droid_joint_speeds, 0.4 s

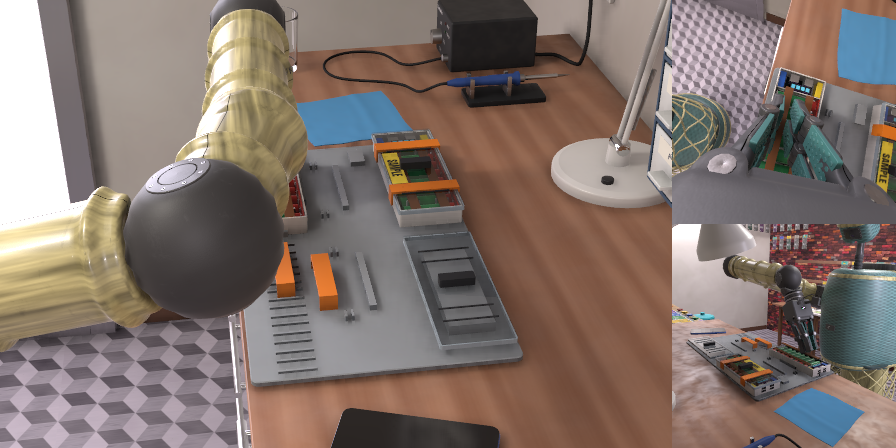R joints 107 17 86 109 -72 -56 -3, 576 259 68, -3 50 -87, 100 6 0, 11. Torso joints 494. Camera 618 -1033 713, 4 86 -51, 100 -6 -2

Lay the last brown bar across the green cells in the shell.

[-0.01, 0.00, -0.04, 0.02, -0.05, 0.05, 0.01, 0.93, 0.000]
